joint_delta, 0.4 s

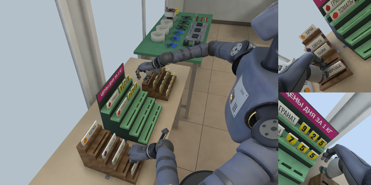R joints 30 65 -40 111 27 -58 52, 570 -372 1015, 23 -10 -97, 96 -11 24, 18, tips 15 30 124, 23 63 125, 6 63 125, -10 41 61, -21 40 55. L joints 61 42 -101 114 7 -65 91, 491 114 890, 15 -3 -99, -98 12 -15, 2, tips 15 -37 125, 24 -54 126, 6 -55 125, -10 -41 65, -21 -39 59. Torso joints 802. Base. Camera 333 587 1729, 20 -74 -64, -97 -23 -4

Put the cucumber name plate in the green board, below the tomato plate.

R328670526509468703635501t500500500i501500500m501501500r500500504l500500503 L553385533459597428473498t502480492i498510496m499509495r500500496l501500496 B500500500
